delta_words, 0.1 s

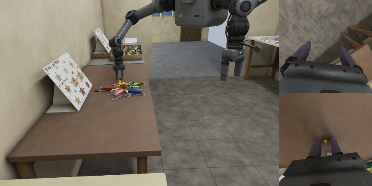R -180 529 1568, 0 100 0, 100 0 -2, 32. L 401 301 873, 0 100 0, -81 0 -59, 94. Base. Camera 545, -1 39 92, 100 4 0

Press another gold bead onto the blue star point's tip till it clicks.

R down 1 tipaway 0 close 32 L right 0 B500500500
